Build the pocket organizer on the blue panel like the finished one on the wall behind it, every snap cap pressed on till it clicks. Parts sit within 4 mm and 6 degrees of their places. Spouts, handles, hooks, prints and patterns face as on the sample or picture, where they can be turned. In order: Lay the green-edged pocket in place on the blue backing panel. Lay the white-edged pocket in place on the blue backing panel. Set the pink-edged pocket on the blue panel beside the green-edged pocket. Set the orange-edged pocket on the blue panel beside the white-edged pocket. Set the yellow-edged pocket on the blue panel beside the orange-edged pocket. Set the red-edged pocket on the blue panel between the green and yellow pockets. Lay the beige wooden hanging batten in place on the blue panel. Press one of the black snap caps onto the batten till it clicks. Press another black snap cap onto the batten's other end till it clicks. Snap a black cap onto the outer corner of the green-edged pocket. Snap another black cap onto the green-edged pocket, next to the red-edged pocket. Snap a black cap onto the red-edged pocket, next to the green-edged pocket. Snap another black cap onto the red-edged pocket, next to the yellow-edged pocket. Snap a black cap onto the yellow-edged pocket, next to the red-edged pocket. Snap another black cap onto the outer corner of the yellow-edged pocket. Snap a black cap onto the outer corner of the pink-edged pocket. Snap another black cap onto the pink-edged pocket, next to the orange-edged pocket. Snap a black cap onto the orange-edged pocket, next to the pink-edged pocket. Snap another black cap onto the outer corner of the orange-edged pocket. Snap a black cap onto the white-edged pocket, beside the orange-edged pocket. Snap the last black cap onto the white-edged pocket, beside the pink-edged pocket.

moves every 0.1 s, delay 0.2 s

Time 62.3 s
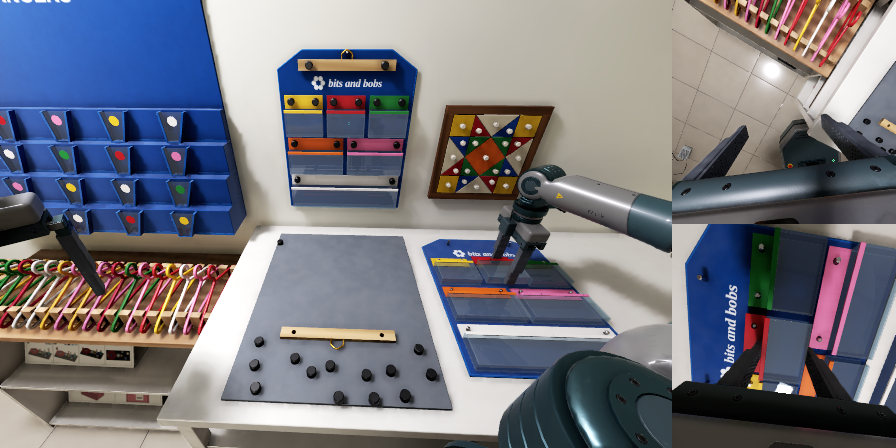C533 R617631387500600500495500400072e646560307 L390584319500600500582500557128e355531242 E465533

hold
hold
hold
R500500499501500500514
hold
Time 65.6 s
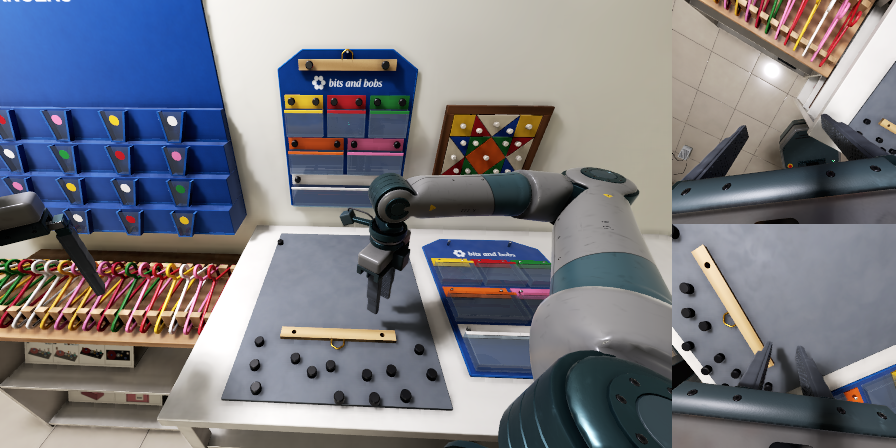C533 R521621351501600501550499587042e606554354 L390584319500600500582500557128e356530242 E465533

R445501477500464500500
R452504480500477501500
R463505484500488501500
R475506489
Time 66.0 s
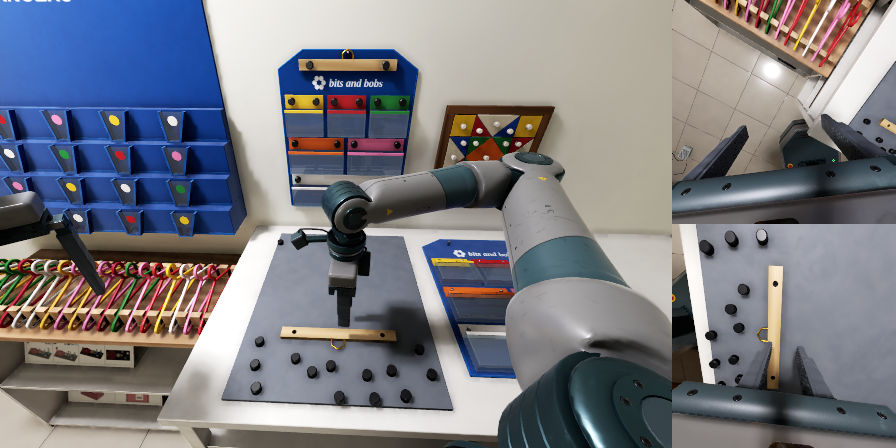C533 R503622344501600501508499600042e584552365 L390584319500600500582500557128e356530242 E465533

R486506493
hold
hold
hold
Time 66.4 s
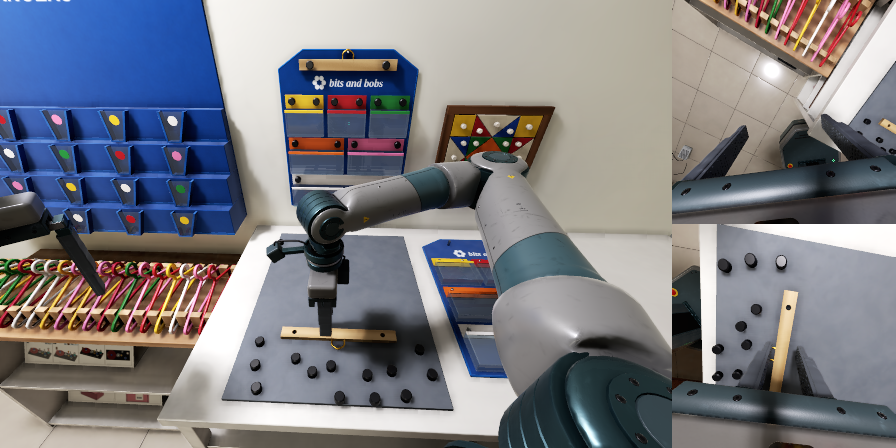C533 R496624342500600500504500600042e577553368 L390584319500600500582500557128e356530242 E465533

hold
R498504499
R497510499500501500500
R496516498
R495520498
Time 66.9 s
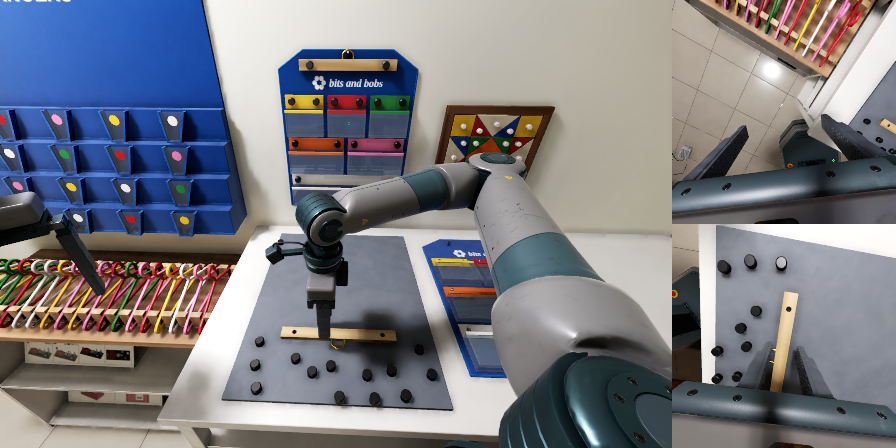C533 R496626342500600500505500600042e576554368 L390584319500600500582500557128e356530242 E465533

R496518498
R498514498
R500508499
hold
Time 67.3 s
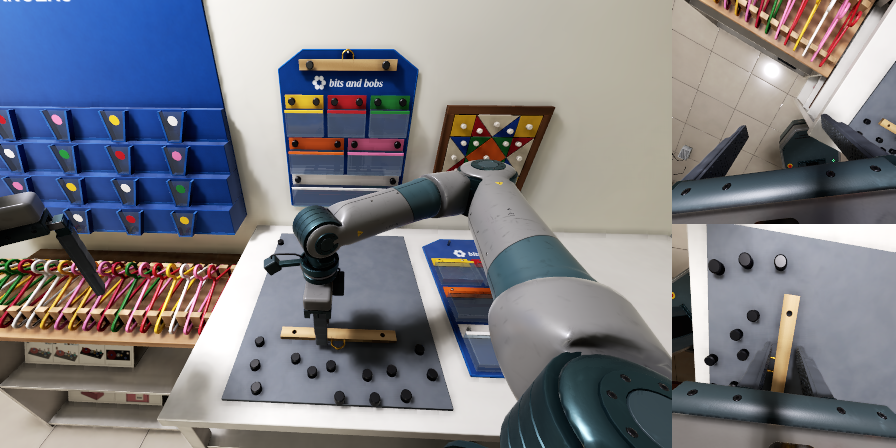C533 R494632341500600500505500600042e574558368 L390584319500600500582500557128e356530242 E465533

hold
R500499499500500500477
R500499499
hold
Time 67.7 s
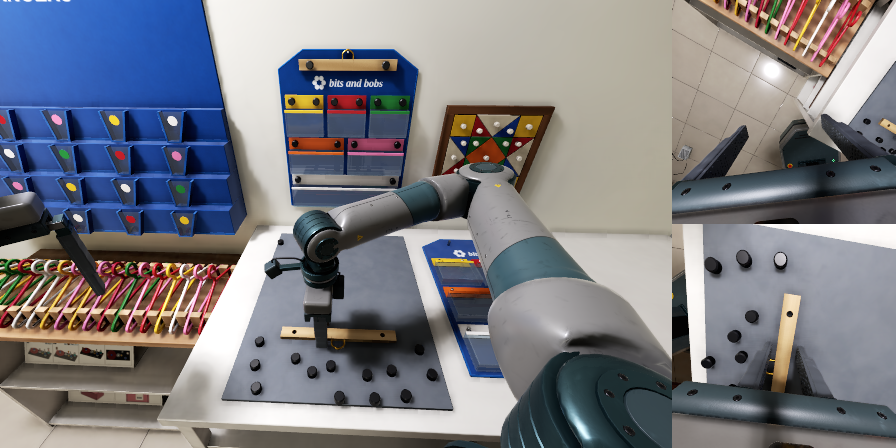C533 R495633341500600500505500600025e574559368 L390584319500600500582500557128e356530242 E465533

hold
R500499499500500500494
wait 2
R500492499
R501484500
R507472503500502500500
R517465509500507500500
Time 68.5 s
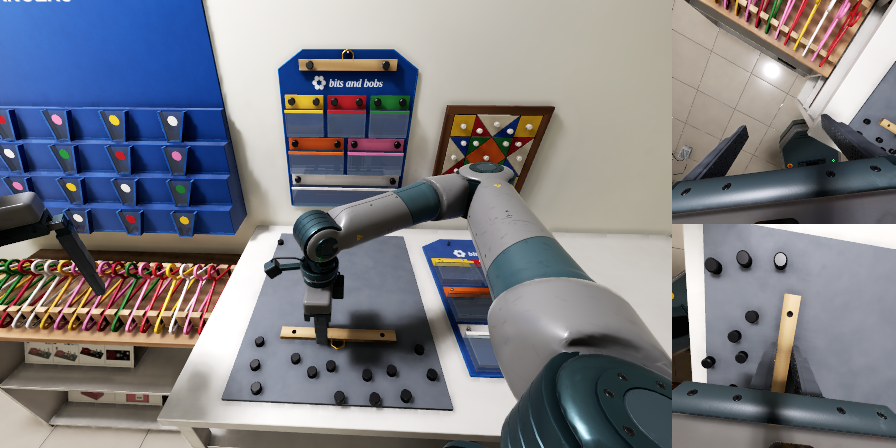C533 R494632341500600500505500600024e574558368 L390584319500600500582500557128e356530242 E465533

R533466519500518500500
R549474529500531500500
R560484536500541500500
R566492539500546500500e571501465
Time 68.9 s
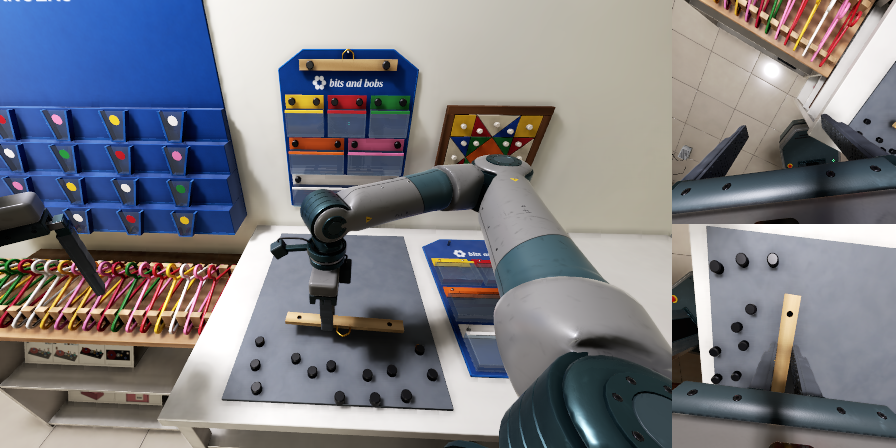C533 R501622346500600500517500599024e587553364 L390584319500600500582500557128e356530242 E465533

R568497540500548500500e568502461
R568498540500549499500
R568499540500550499500
R568499540501550499500
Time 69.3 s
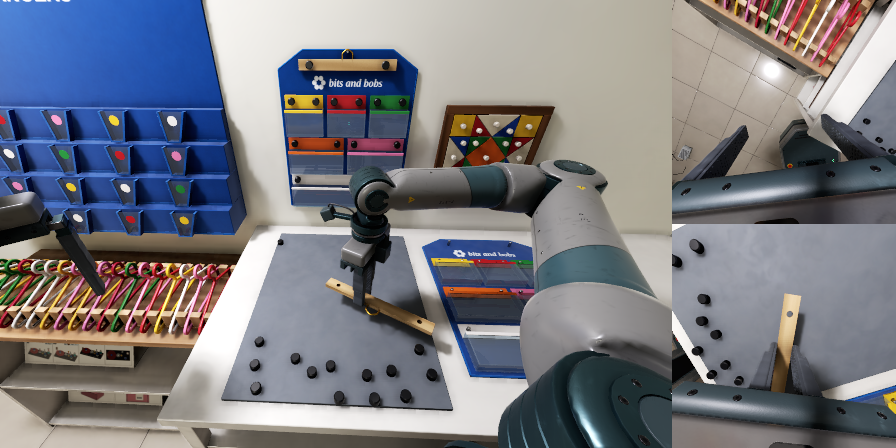C533 R523619359499600499564501577024e610554351 L390584319500600500582500557128e356530242 E465533

R568499540501550499500
R569499540501549499500
R568499540500549499500
R568499541500549499500
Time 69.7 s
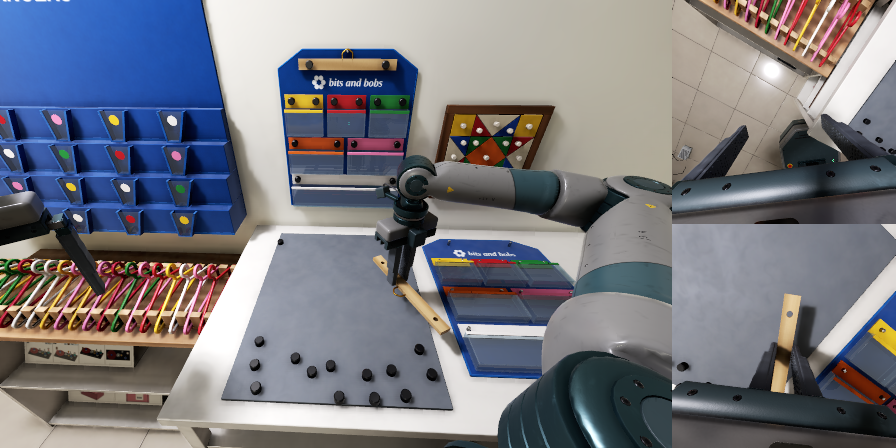C533 R545619372499600499596501529024e625556338 L390584319500600500582500557128e356530242 E465533

R568499541500550499500
R568499541501550499500
R568499540501550499500
R568498540501549499500
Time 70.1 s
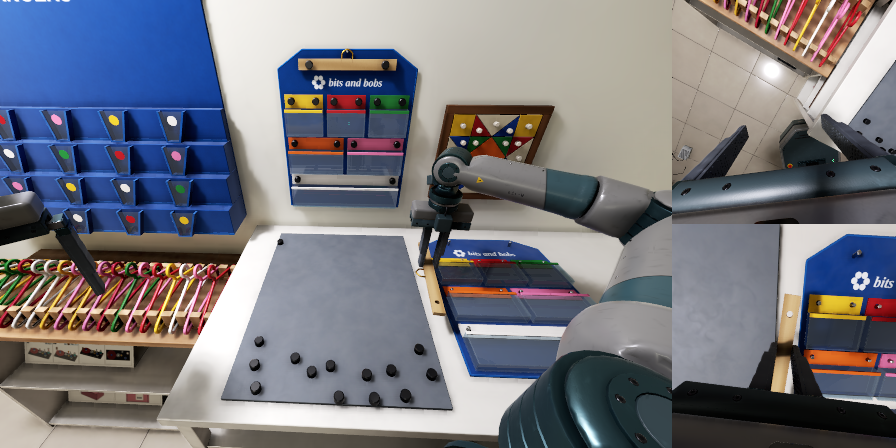C533 R568619386499600499596501472024e633557329 L390584319500600500582500557128e356530242 E465533

R568498540500549499500
R568499541500549499500
R567499541501550498500
R566499541501549498500
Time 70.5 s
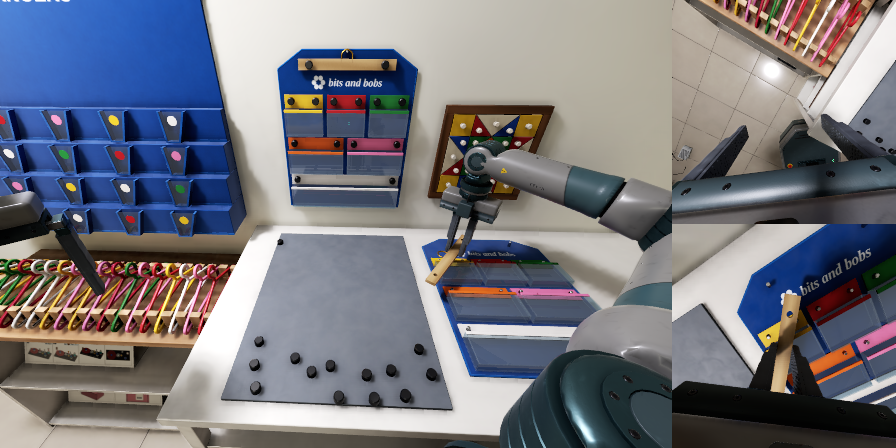C533 R591619400498600499565500424024e635557327 L390584319500600500582500557128e355530242 E465533

R565500540501546498500
R562503538501540499500
R552509533501528499500
R541514526501516499500
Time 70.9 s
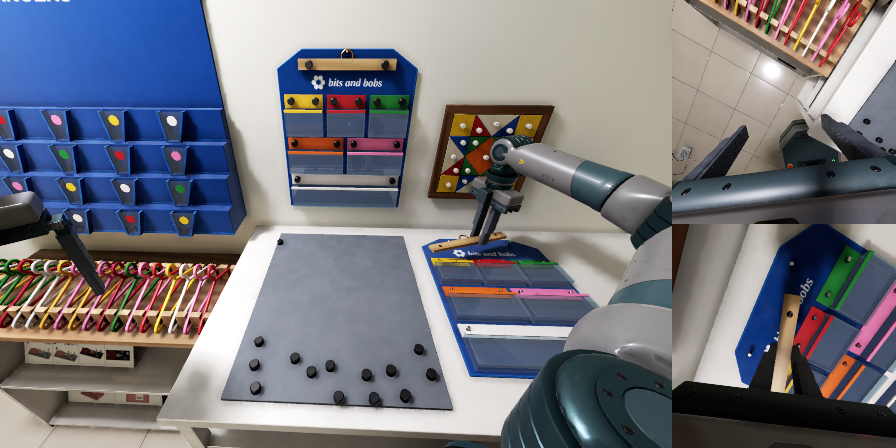C533 R613620413499600499515499401024e631557331 L390584319500600500582500557128e355530242 E465533

R525516516e485499516 Le501501502
R513514509
R504508503501500499500
hold
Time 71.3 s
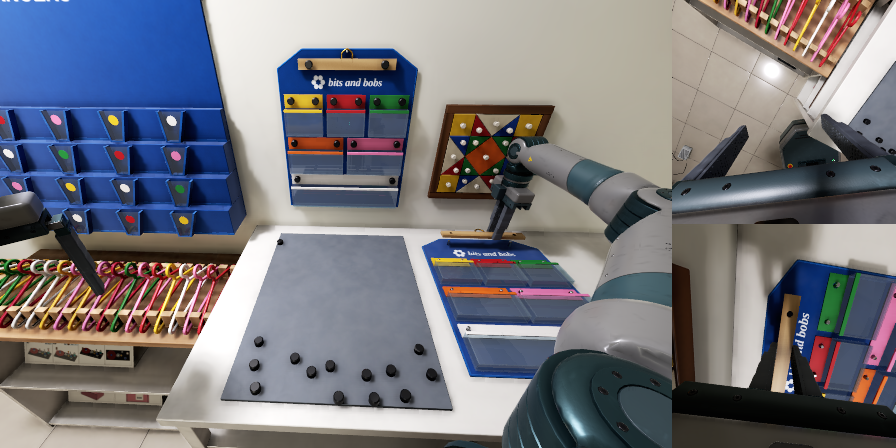C533 R627625421499600499495499400024e627557336 L390584319500600500582500557128e355530241 E465533

hold
hold
hold
hold
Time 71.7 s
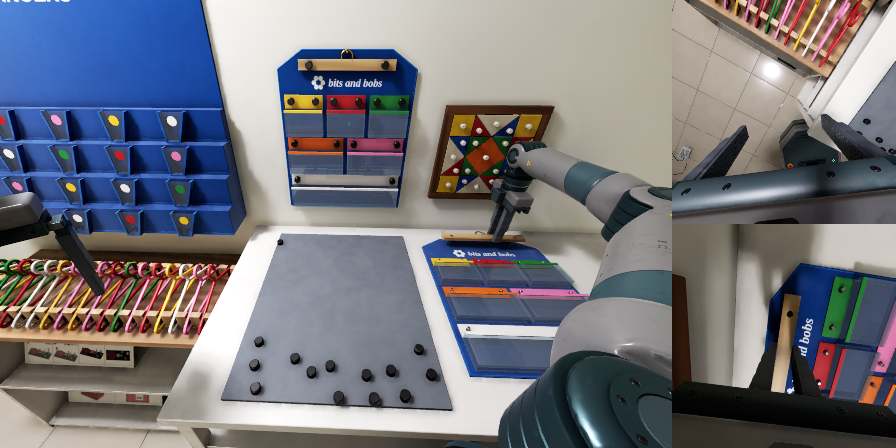C533 R627627422500600500495500400024e627557336 L390584319500600500582500557128e355530242 E465533

hold
R499498499
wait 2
R498501500
R497503501
R498507501
R498509500
R499511499
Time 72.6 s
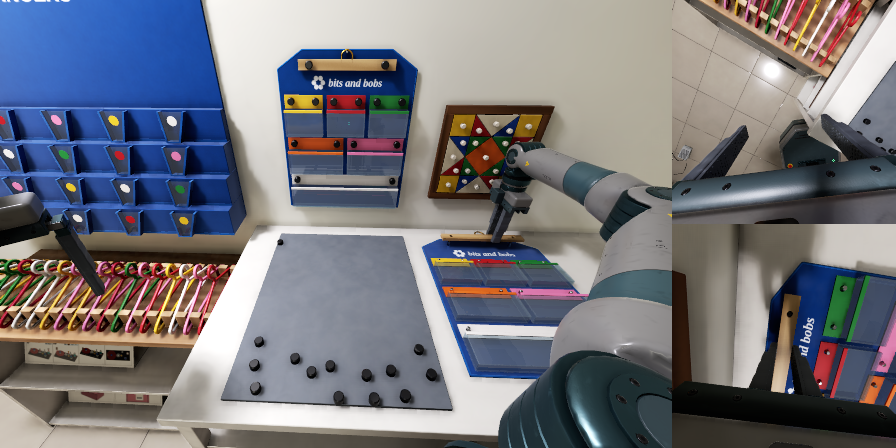C533 R627628422500600500495500400024e626557337 L390584319500600500582500557128e355530242 E465533

R499512499
R500511499
R500509498
hold
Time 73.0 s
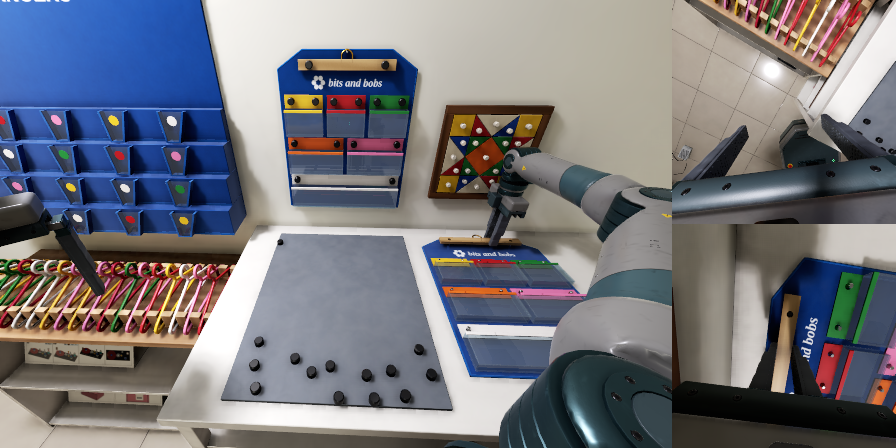C533 R627632422500600500495500400024e626558337 L390584319500600500582500557128e355530242 E465533

hold
hold
hold
hold
